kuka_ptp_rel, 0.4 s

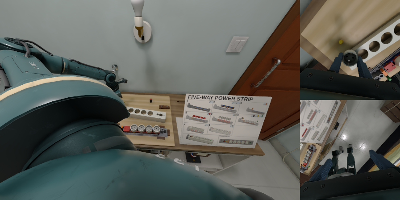R joints 134 48 -104 111 -57 98 -118, 367 -196 438, 0 0 -100, 0 -100 0, 110. L joints 50 105 -87 102 95 -47 -18, 265 563 100, 10 -2 -99, -23 -97 0, 41. Torso joints 451. Base. Head 47 45. Camera 85 60 602, 48 52 -70, 73 -68 0

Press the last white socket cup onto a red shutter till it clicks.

L: PTP_REL {A1 -4.22, A2 4.07, A3 -1.23, A4 18.72, A5 -13.57, A6 4.54, A7 3.10}
L: GRIP(31.0)
